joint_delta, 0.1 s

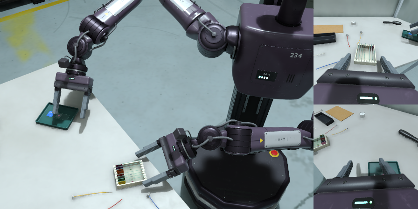R joints 53 133 -72 104 -21 28 -87, 360 -654 63, 74 -3 -67, -4 -100 1, 81. L joints 57 -17 -61 67 -30 -30 -128, 502 -386 29, 36 -84 -41, -92 -39 0, 90. Torso joints 514. Camera 1018 -276 826, -69 -10 -71, -16 99 1

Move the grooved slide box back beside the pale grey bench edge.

R459488573529464498509521 L508512518537469477524500
